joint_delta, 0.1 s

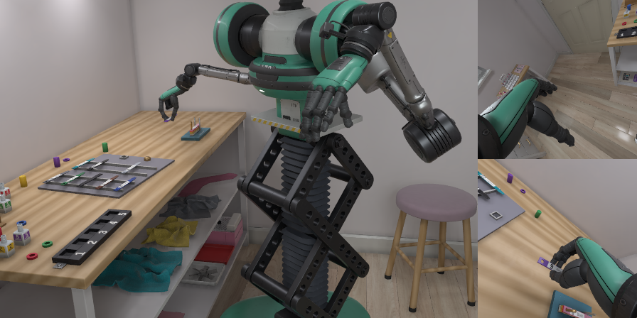R joints -48 14 79 102 59 -58 -9, 27 -706 118, 2 -3 -100, 58 -81 4, 9, tips 15 35 124, 24 58 126, 6 59 125, -11 42 56, -22 41 51. L joints -4 44 50 138 65 -109 9, 321 404 333, 0 0 -100, -100 0 0, 96, tips 15 12 123, 21 -106 124, 4 -106 125, -13 -107 122, -28 -104 102. Torso joints 298. Base. Camera 1012 1027 576, -58 -75 -31, -79 62 -4

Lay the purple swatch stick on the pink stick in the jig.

R479504542420582504391491t502518494i498490497m499491496r500500500l501499500 B500500500
